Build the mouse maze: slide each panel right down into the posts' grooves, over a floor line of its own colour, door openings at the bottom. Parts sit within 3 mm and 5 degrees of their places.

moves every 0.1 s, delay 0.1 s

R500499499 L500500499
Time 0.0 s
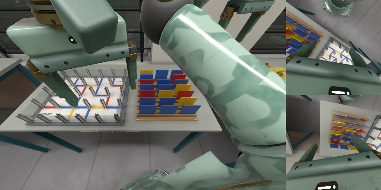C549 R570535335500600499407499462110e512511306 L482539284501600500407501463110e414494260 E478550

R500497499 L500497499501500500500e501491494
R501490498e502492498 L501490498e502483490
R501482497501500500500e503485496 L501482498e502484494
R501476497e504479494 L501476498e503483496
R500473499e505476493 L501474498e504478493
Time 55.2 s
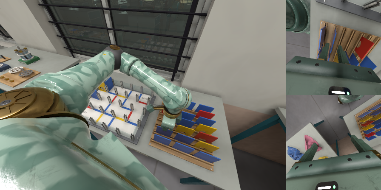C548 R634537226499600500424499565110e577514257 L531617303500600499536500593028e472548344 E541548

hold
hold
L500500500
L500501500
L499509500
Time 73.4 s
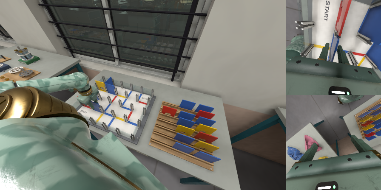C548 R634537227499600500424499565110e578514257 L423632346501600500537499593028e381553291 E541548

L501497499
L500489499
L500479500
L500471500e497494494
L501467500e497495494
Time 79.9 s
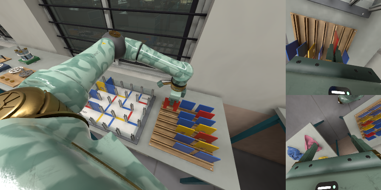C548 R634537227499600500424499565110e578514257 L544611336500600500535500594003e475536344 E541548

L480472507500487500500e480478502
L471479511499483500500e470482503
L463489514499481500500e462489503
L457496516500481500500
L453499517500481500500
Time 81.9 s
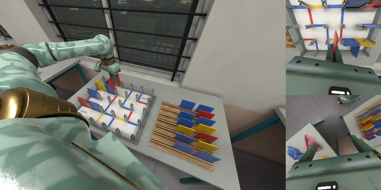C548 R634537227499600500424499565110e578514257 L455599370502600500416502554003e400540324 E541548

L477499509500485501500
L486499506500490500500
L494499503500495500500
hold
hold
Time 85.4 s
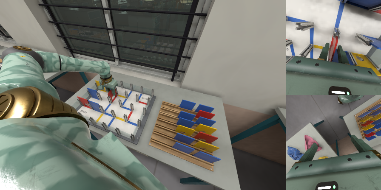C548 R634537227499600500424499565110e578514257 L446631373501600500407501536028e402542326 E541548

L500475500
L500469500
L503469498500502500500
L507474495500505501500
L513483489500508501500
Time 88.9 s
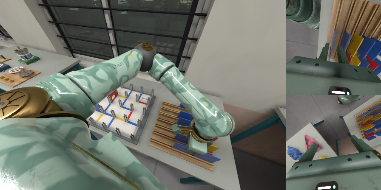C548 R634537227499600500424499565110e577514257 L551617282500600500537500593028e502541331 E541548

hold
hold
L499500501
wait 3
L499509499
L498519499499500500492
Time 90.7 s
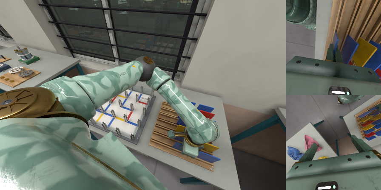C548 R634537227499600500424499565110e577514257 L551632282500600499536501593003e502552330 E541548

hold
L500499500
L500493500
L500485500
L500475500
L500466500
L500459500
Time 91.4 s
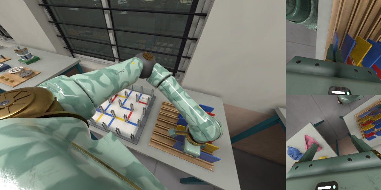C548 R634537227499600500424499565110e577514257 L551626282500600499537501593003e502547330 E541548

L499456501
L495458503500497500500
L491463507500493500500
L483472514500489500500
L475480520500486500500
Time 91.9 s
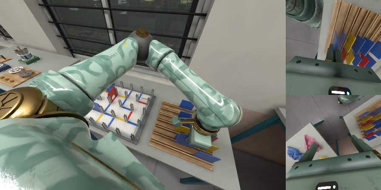C548 R634537227499600500424499565110e577514257 L549605284501600500532500595003e498531333 E541548

L467489526500484500500
L461496530500483501500
L458500532500483501500
L457500531500484501500
L457500530500484501500
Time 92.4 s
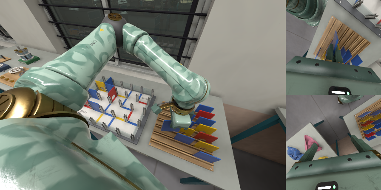C548 R634537227499600500424499565110e578514257 L531599298501600499504500600003e477524342 E541548

L456500530500484501500e440506508
L456500530500484500500e439508502
L456501529500484500500
L456500528500484501500
L455501528500483501500
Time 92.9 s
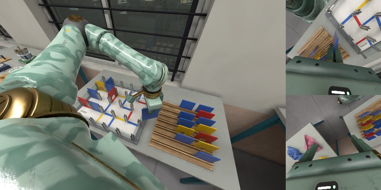C548 R634537227499600500424499565110e578514257 L508599314502600499474501597003e444526345 E541548

L455500528501483501500
L454500527501484501500
L454501526500484501500
L454501527500484501500
L453500526500484501500
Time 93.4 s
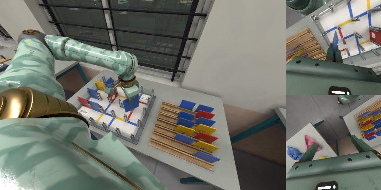C548 R634537227499600500424499565110e578514257 L485599329502600499446502584003e412534334 E541548

L452500525501483501500
L452501525501483501500e468523463
L452501525500484502500e473520466
L452500524500484502500e478517468
L452500522500483501500e484515471
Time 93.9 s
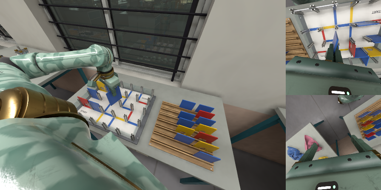C548 R634537227499600500424499565110e578514257 L460599342502600500424502564003e392546314 E541548

L457500519500483501500e487510476
L464500516500484501500e492506483
L474500512501488502500e495504489
L484500507501491501500
L491500503
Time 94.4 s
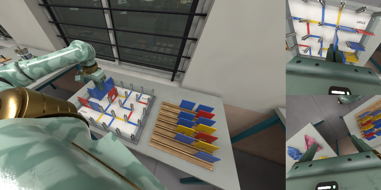C548 R634537227499600500424499565110e578514257 L440599352502600500409502541003e386551303 E541548

hold
hold
hold
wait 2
L501500499
hold
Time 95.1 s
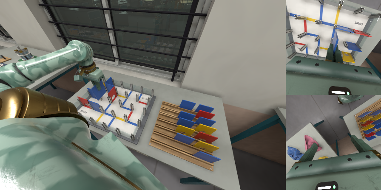C548 R634537227499600500424499565110e578514257 L437599353501600500407501537003e385551302 E541548

hold
L500499500
hold
L500500500
L499504499
L499509499500500501500
L499515499
L500521499
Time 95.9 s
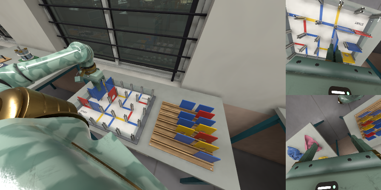C548 R634537227499600500424499565110e578514257 L438601353501600500407501537003e385551302 E541548

L500522499e500509497
L499521499
L499521499
L500522499
L500525500
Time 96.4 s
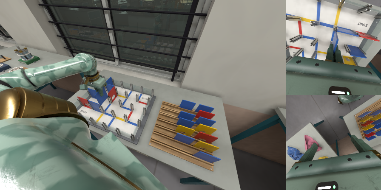C548 R634537227499600500424499565110e578514257 L437613352500600500407500537003e385554301 E541548

L500529499e502492507
L500529499e502488509
L499527499e504489511
L499520499e503493508
L499513499e503494507
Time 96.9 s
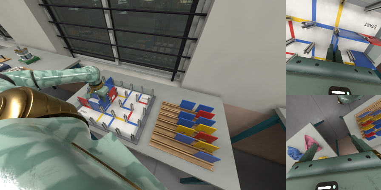C548 R634537227499600500424499565110e578514257 L437628352500600500407500537003e387550305 E541548

L500505499
hold
hold
L500501499500500499525
hold
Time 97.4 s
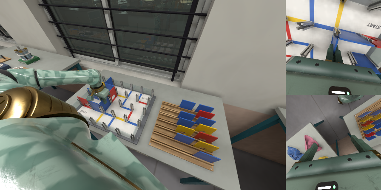C548 R634537227499600500424499565110e578514257 L437631352500600500407500537003e387549307 E541548

L500500499500500500500
hold
L500497500
L500491500
L500482500e497493497
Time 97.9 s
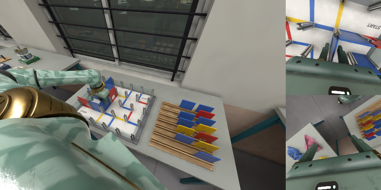C548 R634537226499600500424499565110e577514257 L437631352501600500407500537028e387549307 E541548

L499473500e496494494
L499467500
L500466500
L500470500
L500478500
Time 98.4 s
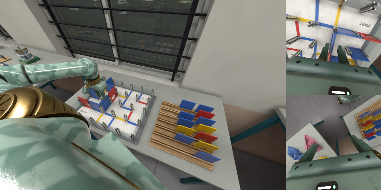C548 R634537227499600500424499565110e578514257 L437616352501600500407501537028e385547303 E541548

L500486500
L500493500
hold
hold
L500500499
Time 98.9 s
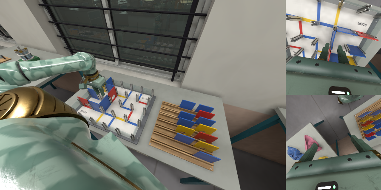C548 R634537227499600500424499565110e578514257 L437610352501600500407501537028e385546303 E541548

B500499500
B503492500
B507480499
B512467498
B516455497
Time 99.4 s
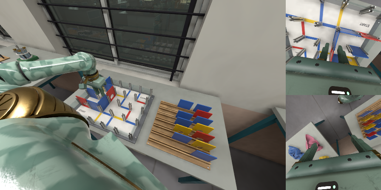C548 R634536226499600500424500565110e577514257 L438611352501600500407501537028e384546303 E541548

B519448497
B520445497
B520447497
B517453497
B513464498
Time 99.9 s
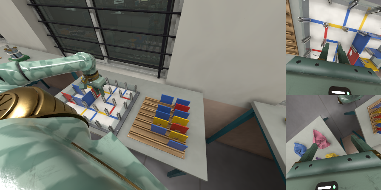C548 R634537227499600500424499565110e575514258 L437610352501600500407501537028e382546304 E541548

B509476498
B504490499
hold
hold
hold
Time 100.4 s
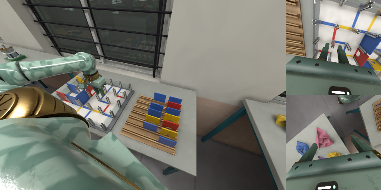C548 R634537227499600500424499565110e578514257 L437611352501600500407501537028e385546302 E541548

hold
hold
hold
hold
L504500498500504500500
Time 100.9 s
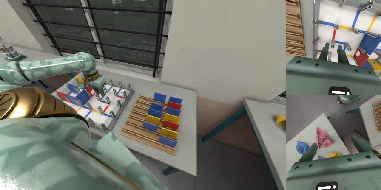C548 R634537227499600500424499565110e578514257 L437611352501600500407501537028e385546303 E541548

L509499496500508500500
L516499493500513500500
L522500491500517500500
L529500488500519500500
L535499486500519500500
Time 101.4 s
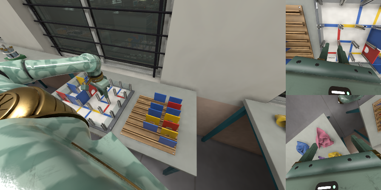C548 R634537227499600500424499565110e578514257 L445611349500600500417500556028e386545306 E541548

L537499485500518500500
L537499485500518499500
L536499485499519499500
L537500485499519499500
L537500485500519500500
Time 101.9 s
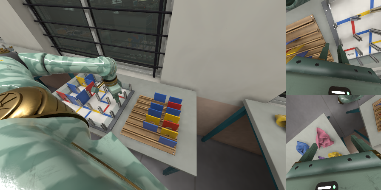C548 R634537227499600500424499565110e578514257 L465610341500600500442501581028e395542319 E541548

L537499485500519500500
L536499485500519499500e533492527
L536500485500519499500
L537500485500518499500
L537502485500518500500
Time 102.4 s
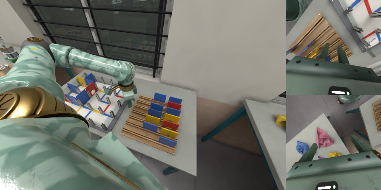C548 R634537227499600500424499565110e578514257 L485611333500600500474500597028e413538334 E541548

L537505485500519500500
L537507485499519499500
L536509485499519499500
L535509486500519499500
L531509487500519499500
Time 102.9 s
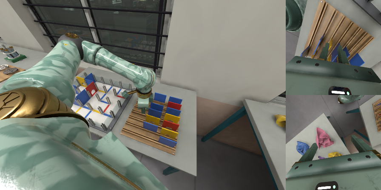C548 R634537227499600500424499565110e578514257 L507615324500600499513501599028e441539346 E541548

L526508489500518499500
L518506493500514500500
L511504496500510500500
L505501498
L501500499
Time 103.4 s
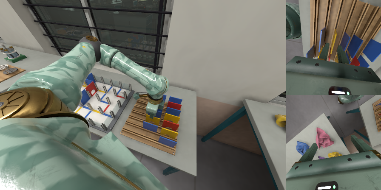C548 R634537227499600500424499565110e578514257 L516618321500600499535501594028e452541347 E541548

hold
hold
L501509500
L502519499501500499492e506508500
L501526499
L500527499500500500494
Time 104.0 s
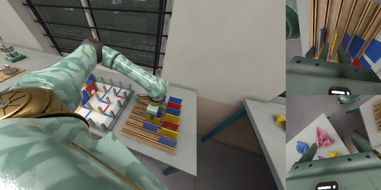C548 R634537227499600500424499565110e578514257 L516622321500600500535500594020e453543347 E541548

L499522499500500500500
L499515500
L499508500
hold
L500499499
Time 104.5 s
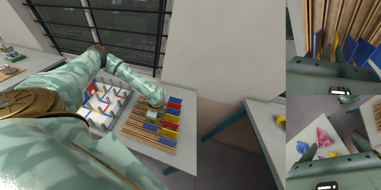C548 R634537227499600500424499565110e578514257 L516632321501600500535500594014e455549346 E541548

L500499499500500500486
hold
hold
hold
L500498500
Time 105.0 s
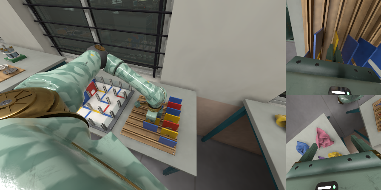C548 R634537227499600500424499565110e578514257 L516632320501600500535500594003e455549346 E541548

L500493500
L500486500
L500475500
L500466500
L500459500
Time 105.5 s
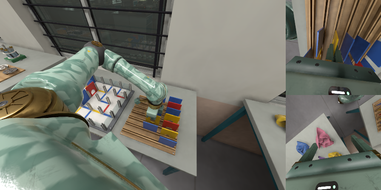C548 R634537227499600500424499565110e578514257 L516624321501600500535500594003e454545347 E541548

L499456500
L494458501500497500500
L488464503500493500500
L479472507500489501500
L470479510499485501500
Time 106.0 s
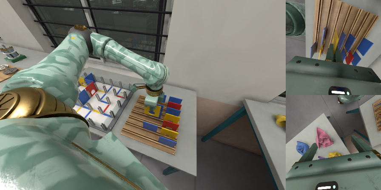C548 R634537227499600500424499565110e578514257 L513603322501600500528499596003e447532346 E541548

L461489512500484500500
L453496514500484500500
L449500514500483501500
L448500514500483501500
L449501513500484501500
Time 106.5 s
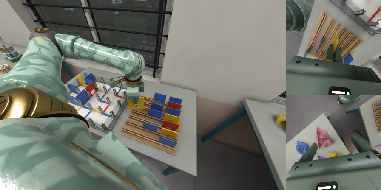C548 R634537227499600500424499565110e578514257 L490599329501600500499500600003e421533339 E541548

L449501513500484501500
L449500512500483501500
L448500512500483501500
L448501511500484501500e464521453
L448501511500484501500e470521453
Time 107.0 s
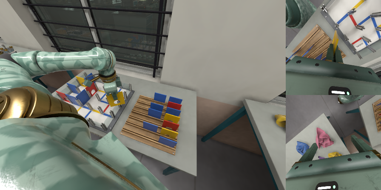C548 R634537227499600500424499565110e578514257 L463599336502600500469501595003e394543318 E541548

L447500511500483501500e476518454
L447500509500483501500e481514456
L447500509500483501500e485512459
L446501508500484501500e489510462
L446501508500484502500e492505468
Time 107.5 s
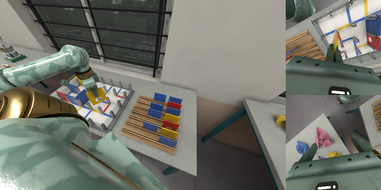C548 R634537227499600500424499565110e578514257 L435599341502600500442501582003e382552294 E541548

L446500507500483502500e494503472
L446500506500483501500e496504475
L446500505500483501500e497503478
L445500505500483501500e498502482
L447499504500484501500e499502487
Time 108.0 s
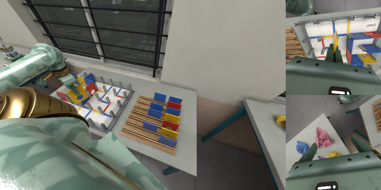C548 R634537226499600500424499565110e578514257 L407599344502600500420502560003e379555278 E541548

L453499503500484501500e500503492
L461500502500484502500
L472499501500487502500
L482499501500491501500
L491499500
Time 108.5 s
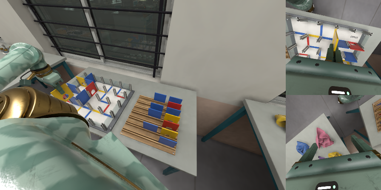C548 R634537227499600500424499565110e578514257 L387599345501600500407501537003e379555274 E541548

hold
hold
L500500500
L500501500500499500500
L500504500
L499509500501500500500
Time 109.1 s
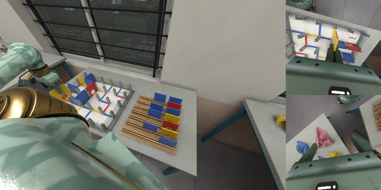C548 R634537227499600500424499565110e578514257 L386600346501600500406501534003e379555274 E541548

L499516500e503514496
L500521499e504517497
L500523499e505518499
L500522500
L500521501
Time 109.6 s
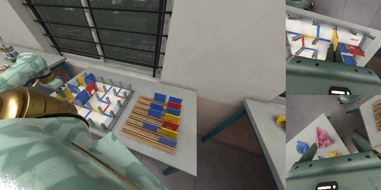C548 R634537227499600500424499565110e578514257 L385610346501600501406501535003e380562273 E541548

L500522500
L500525499e506516498
L500529499e507518498
L501529500e505512499
L500527500e502505500
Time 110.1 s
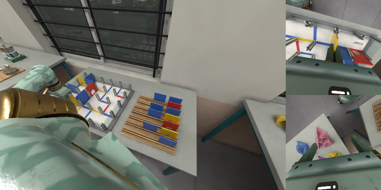C548 R634537227499600500424499565110e578514257 L385624346501600501406501535003e383569273 E541548

L500520499e500500500
L500513499e500500500
L500505499e500500500
L500502499
hold
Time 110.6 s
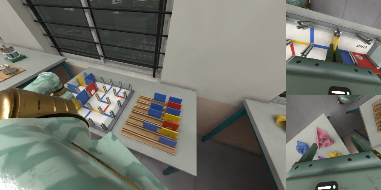C548 R634537227499600500424499565110e577514257 L385631346501600501406500535003e383570273 E541548

hold
L500502499500501500525
hold
hold
hold
L500493500
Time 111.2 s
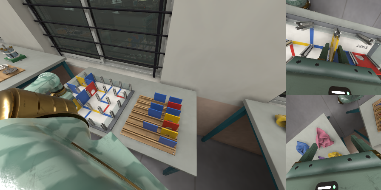C548 R634537227499600500424499565110e578514257 L385632346501600501406500535028e383571273 E541548

L500484500
L500475500
L500468500e494484500
L503469500500501500500e495486499
L508474499500503500500e496488500
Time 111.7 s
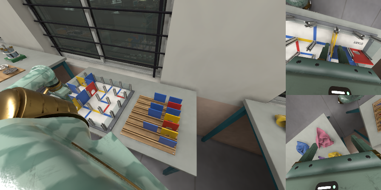C548 R634537227499600500424499565110e578514257 L386621346501600501407500536028e381565273 E541548

L517483497500507499500
L527493496500511499500
L537498494499514500500
L547500493499514500500e500499507
L553500492500514499500e501500510
